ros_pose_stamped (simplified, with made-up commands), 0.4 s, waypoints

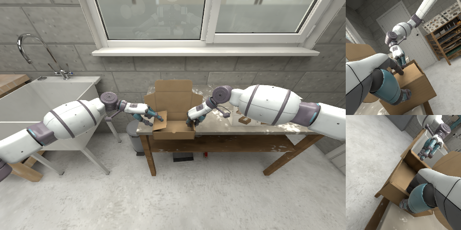R 722 -132 819, 15 -5 -99, 0 100 -5, 0, tips 22 60 152, 23 83 153, 9 57 78. L 718 123 847, 0 -51 -86, -1 86 -51, 22, tips 29 -46 153, 30 -121 154, 9 -54 93. Base. Head 0 43. Camera 227 1 1361, 73 0 -68, 0 -100 0
right_pose: {position: {x: 0.7217, y: -0.1325, z: 0.8191}, orientation: {x: 0.001, y: 0.997, z: -0.024, w: 0.074}}
right_gripper: {position: 0.0000}
right_thumb: {thumb_x: 0.0218, thumb_y: 0.0598, thumb_z: 0.1521}
right_index: {index_x: 0.0229, index_y: 0.0833, index_z: 0.1533}
right_middle: {middle_x: 0.0086, middle_y: 0.0566, middle_z: 0.0778}
left_pose: {position: {x: 0.7181, y: 0.1229, z: 0.8467}, orientation: {x: 0.005, y: -0.964, z: 0.266, w: 0.003}}
left_gripper: {position: 0.0217}
left_thumb: {thumb_x: 0.0287, thumb_y: -0.0455, thumb_z: 0.1533}
left_index: {index_x: 0.0300, index_y: -0.1212, index_z: 0.1539}
left_middle: {middle_x: 0.0086, middle_y: -0.0541, middle_z: 0.0926}
base: {forward: 0.0000, left: 0.0000, turn_left: 0.000}
head: {pan: 0.001, tilt: 0.751}

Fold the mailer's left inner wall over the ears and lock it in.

right_pose: {position: {x: 0.7217, y: -0.1346, z: 0.8063}, orientation: {x: 0.000, y: 0.997, z: -0.030, w: 0.068}}
right_gripper: {position: 0.0002}
right_thumb: {thumb_x: 0.0255, thumb_y: 0.0893, thumb_z: 0.1374}
right_index: {index_x: 0.0258, index_y: 0.0630, index_z: 0.1465}
right_middle: {middle_x: 0.0085, middle_y: 0.0556, middle_z: 0.0797}
left_pose: {position: {x: 0.7181, y: 0.1129, z: 0.8347}, orientation: {x: 0.004, y: -0.994, z: 0.110, w: 0.004}}
left_gripper: {position: 0.0177}
left_thumb: {thumb_x: 0.0272, thumb_y: -0.0481, thumb_z: 0.1524}
left_index: {index_x: 0.0299, index_y: -0.1143, index_z: 0.1548}
left_middle: {middle_x: 0.0086, middle_y: -0.0550, middle_z: 0.0919}
base: {forward: 0.0001, left: 0.0001, turn_left: 0.000}
